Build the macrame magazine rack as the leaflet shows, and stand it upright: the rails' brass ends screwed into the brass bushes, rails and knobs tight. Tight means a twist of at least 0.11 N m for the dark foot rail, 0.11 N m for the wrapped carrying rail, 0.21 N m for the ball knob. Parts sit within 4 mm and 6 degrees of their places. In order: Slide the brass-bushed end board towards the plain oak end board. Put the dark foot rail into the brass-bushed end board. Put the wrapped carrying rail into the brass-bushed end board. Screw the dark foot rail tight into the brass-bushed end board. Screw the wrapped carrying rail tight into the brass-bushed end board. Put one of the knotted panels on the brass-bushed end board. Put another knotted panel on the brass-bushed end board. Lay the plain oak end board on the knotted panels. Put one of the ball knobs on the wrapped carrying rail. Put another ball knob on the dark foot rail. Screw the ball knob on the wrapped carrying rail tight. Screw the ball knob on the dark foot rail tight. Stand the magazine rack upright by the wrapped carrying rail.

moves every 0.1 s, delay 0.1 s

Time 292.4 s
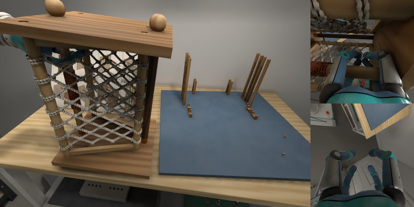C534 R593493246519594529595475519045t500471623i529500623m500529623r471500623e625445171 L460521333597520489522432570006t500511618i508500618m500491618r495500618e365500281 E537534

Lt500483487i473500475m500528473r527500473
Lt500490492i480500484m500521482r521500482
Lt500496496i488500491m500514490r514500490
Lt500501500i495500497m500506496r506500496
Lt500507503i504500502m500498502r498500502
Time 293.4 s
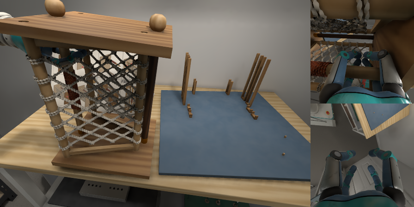C534 R593493246519594529595475519045t500471623i529500623m500529623r471500623e625445171 L460521333597520489522432570006t500511618i508500618m500491618r495500618e365500281 E537534

Lt500484488i475500477m500527475r526500475
Lt500491494i482500486m500520484r519500484
Lt500497498i490500494m500513492r512500492
Lt500503501i498500499m500504498r504500498
Lt500509504i506500504m500496503r496500503
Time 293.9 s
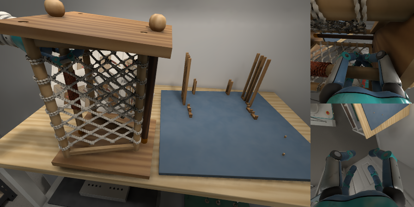C534 R593493246519594529595475519045t500471623i529500623m500529623r471500623e625445171 L459520333597520489522432570002t500508617i506500617m500493618r496500617e365500281 E537534

Lt500510504i509500504m500493503r493500504
Lr494500503
Lt500493495i487500491m500515490r514500490
Lt500480486i470500475m500531474r530500473
Lt500477482i467500468m500533467r532500466
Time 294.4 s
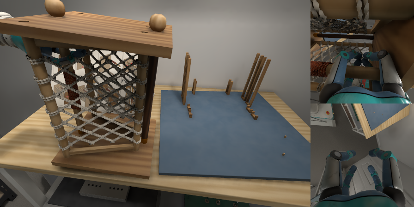C534 R593493246519594529595475519045t500471623i529500623m500529623r471500623e625445171 L460521333597520489522432570004t500509617i507500617m500492617r496500617e365500281 E537534

Lt500485489i475500478m500526476r526500475
Lt500492494i482500487m500519485r519500484
Lt500497498i490500494m500512492r512500492
Lt500503501i498500499m500504498r504500498
Lt500509504i506500504m500495503r495500503
